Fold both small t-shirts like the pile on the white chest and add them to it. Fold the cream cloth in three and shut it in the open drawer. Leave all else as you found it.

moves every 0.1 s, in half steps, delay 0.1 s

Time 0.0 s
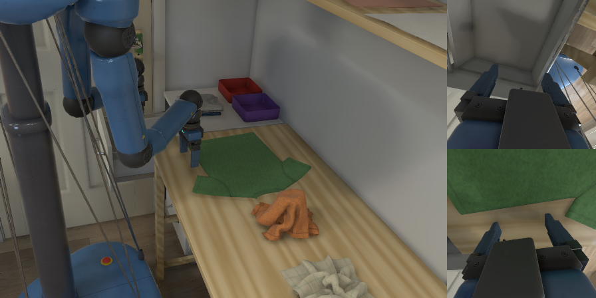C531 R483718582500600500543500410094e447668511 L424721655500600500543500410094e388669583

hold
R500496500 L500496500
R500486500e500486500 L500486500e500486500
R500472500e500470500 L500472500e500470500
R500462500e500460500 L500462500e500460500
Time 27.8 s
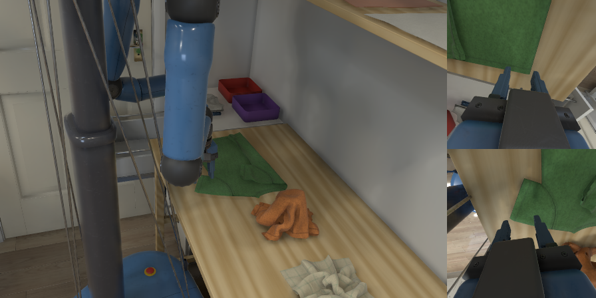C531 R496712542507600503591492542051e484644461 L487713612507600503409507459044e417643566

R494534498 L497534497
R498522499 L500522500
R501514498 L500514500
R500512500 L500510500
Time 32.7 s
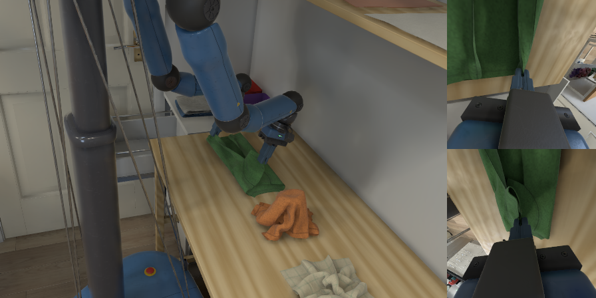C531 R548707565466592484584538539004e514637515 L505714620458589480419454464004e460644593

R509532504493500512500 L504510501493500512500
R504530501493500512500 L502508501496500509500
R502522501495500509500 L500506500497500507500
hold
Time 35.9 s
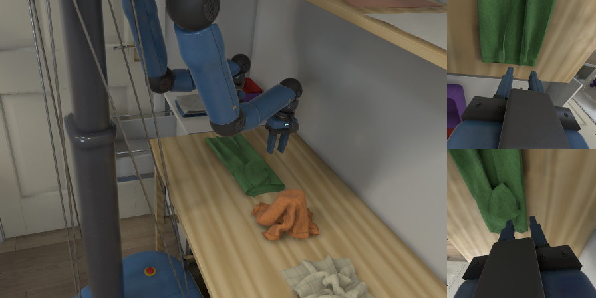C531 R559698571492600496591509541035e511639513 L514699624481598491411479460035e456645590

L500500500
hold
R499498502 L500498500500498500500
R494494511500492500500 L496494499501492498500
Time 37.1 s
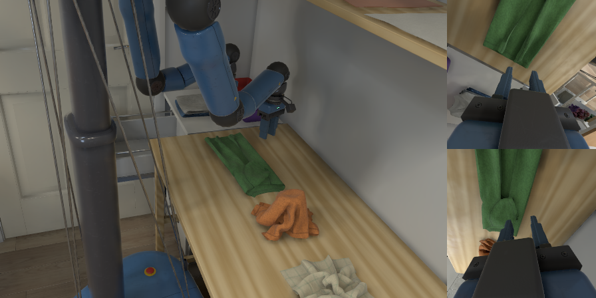C531 R551690586497600494567506574038e510636521 L511691623495599487434487426041e449646587

R480478542501468498500 L489476494501468492500
R480478542501468498500 L489476496503466493500
R480476542501466498505 L491476496502466494500
R478476541501466498500 L491476495500466494500
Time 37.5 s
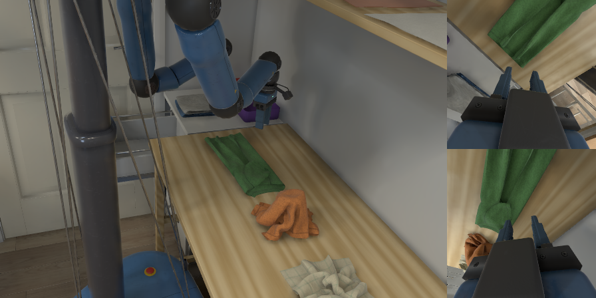C531 R547685595501600493546506588043e510632528 L508686622504599488454491411041e444647584

R480476542501468498500 L491478495501468492503
R480478542499468497500 L491478496501468492500
R480478542499468497500 L491478496500466494500
R480478542501468498500 L491476496500466494500
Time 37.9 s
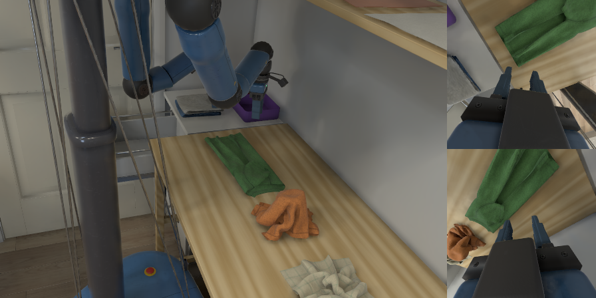C531 R542680605504600493522505597043e509628534 L506680621512599491478494403041e439647580

R479478543501466498503 L491476496501468492504
R480476542501468498500 L491476496501468492500
R478476541501468498500 L489476496500466494500
R480478542499468497500 L491476496500466494500
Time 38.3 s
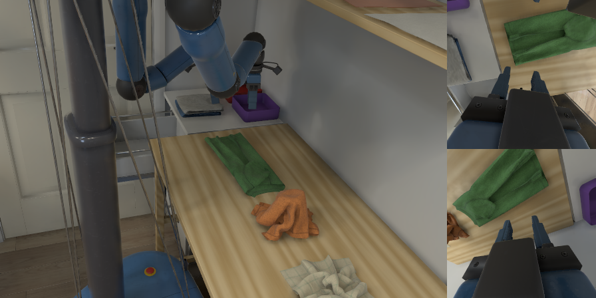C531 R538675614507600495497505600046e507623541 L504675620520598496504495400046e435647577

R479476543499468497500 L491478496501466492500
R479476543501468498500 L490478498501468492500
R480478542501468498500 L490478498500468494503
R484484530501474498500 L493480497502474494500
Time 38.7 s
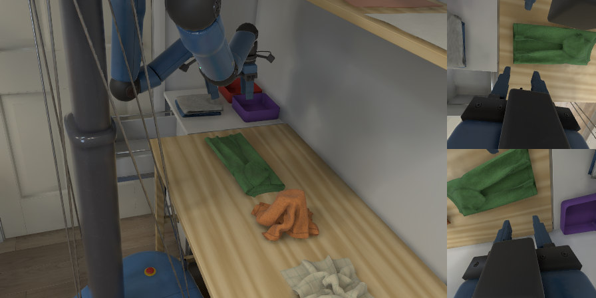C531 R533670624510599497472506596046e505617548 L502670619526597502529494405046e430646573

R488488521500484500503 L494486498501484496500
R496492511500492500500 L496494499501492498500
hold
hold
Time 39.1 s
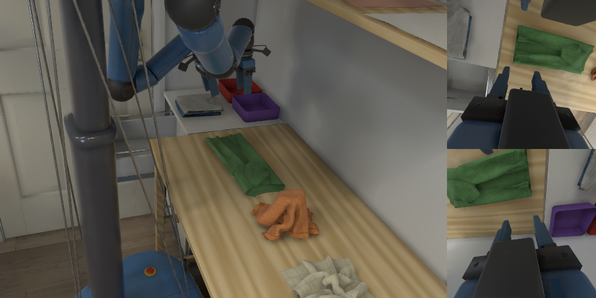C531 R531668628511599498461507592049e504613552 L501668619528596506540494409049e428646572

hold
hold
R498504499 L500502500
R498512499e501514498 L500512500e502512501
R500524500e500528500 L501524498e502526501
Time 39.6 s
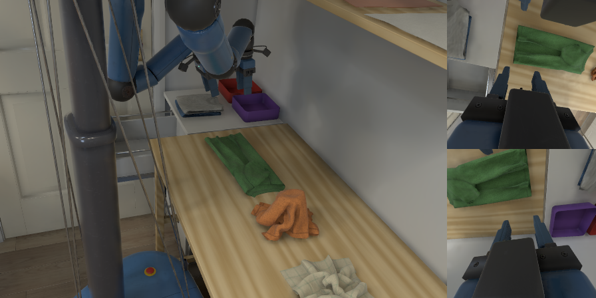C531 R531668628511599498462506592049e504613552 L501668619528596506540494408049e427646572

R501534498e500538500 L501534498e502538501
R500542500e500542500 L500544500e500540500
R500554500e500542500 L500554500e497542497
R500552500e500542500 L500550500e499540497
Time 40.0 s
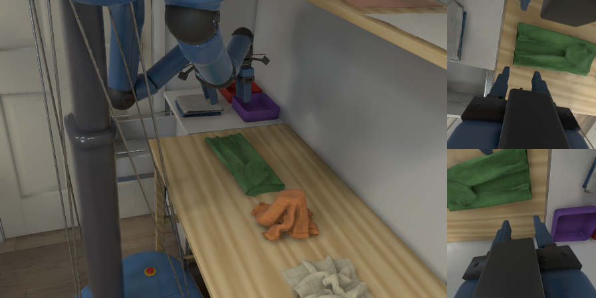C531 R531677628511599498462506592049e504621552 L501677619528596506540494408049e427653572

R500542500e500542500 L500542500e500540500
R500538500e500542500 L498538499e502540501
R500538500e500542500 L498538499e502542501
R500542500e500542500 L500542500e500542500
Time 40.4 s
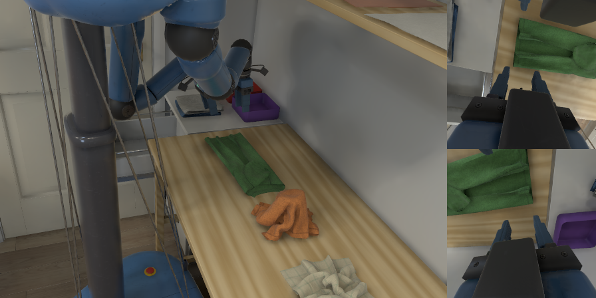C531 R531688628511599498462506592049e504630552 L501687619528596506540494408049e427662571

R500542500e500542500 L500542500e502542501
R500542500e500542500 L500542500e502542501
R500540500e501542498 L500540500e502542501
R500540500e501542498 L500540500e502542501
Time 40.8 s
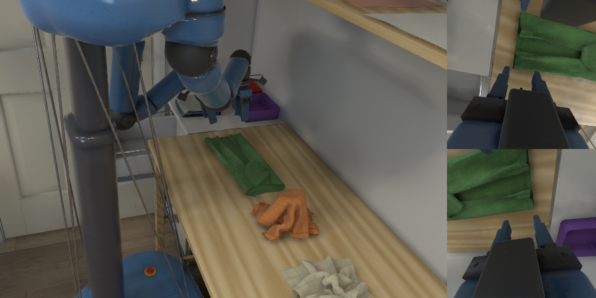C531 R531697628511599498462506592049e504640552 L501697619528596506540494408049e427672571

R500540500e501542498 L501540498e502542501
R500536500e500542500 L501536498e502542501
R500528500e500542500 L500528500e505542504
R500518500e500530500 L500518500e505530504
